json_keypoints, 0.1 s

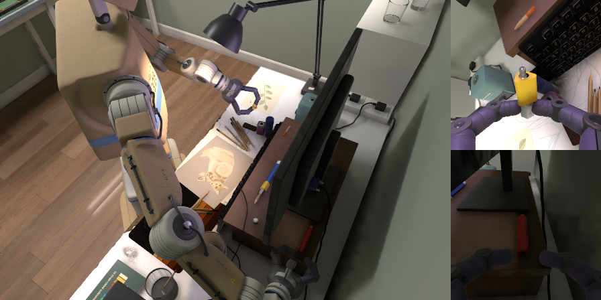R 345 -626 161, 73 54 -41, 60 -80 2, 28, tips 0 -22 130, 0 22 130. L 452 -54 151, 68 -44 -59, -73 -29 -62, 9, tips 0 14 130, 0 -12 131. Base. Camera 79 -846 1020, 18 58 -79, 94 -33 -3
{"right": {"points": [257.6, -691.6, 210.8, 330.6, -607.1, 160.7, 359.7, -645.5, 161.6], "thumb": [0.0, -22.4, 130.1], "index": [0.0, 22.4, 130.5]}, "left": {"points": [370.4, -1.0, 221.0, 441.5, -57.9, 141.5, 462.4, -49.6, 159.5], "thumb": [0.0, 13.7, 129.8], "index": [0.0, -11.7, 131.0]}, "base": [0.0, 0.0, 0.000]}

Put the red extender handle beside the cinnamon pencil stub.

{"right": {"points": [267.4, -688.1, 209.7, 338.5, -600.2, 162.9, 368.7, -637.8, 162.9], "thumb": [0.0, -22.8, 130.1], "index": [0.0, 21.7, 130.5]}, "left": {"points": [370.3, -0.9, 221.1, 444.6, -56.6, 144.3, 459.1, -50.8, 156.8], "thumb": [0.0, -8.3, 113.7], "index": [0.0, 22.2, 98.0]}, "base": [0.0, -0.2, 0.000]}
